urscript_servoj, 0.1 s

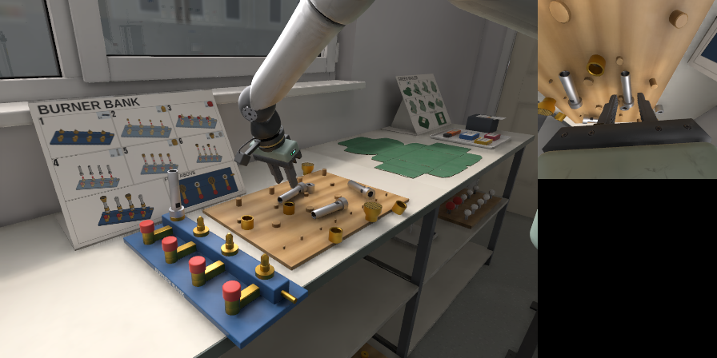R joints 32 62 -31 80 0 48 104, 333 -521 66, -41 -21 -89, 45 -89 0, 35. Torso joints 543. Base. Camera 655 156 358, -35 -86 -36, -93 37 1
servoj([0.5581, 1.0848, -0.5393, 1.4003, 0.0042, 0.8454, 1.8078])
rq_move(174)
set_torso([0.543])
set_base([0.000, 0.000, 0.0000])

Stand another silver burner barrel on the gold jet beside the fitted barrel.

servoj([0.5596, 1.0973, -0.5374, 1.3962, 0.0073, 0.8383, 1.8105])
set_base([0.000, 0.000, 0.0001])
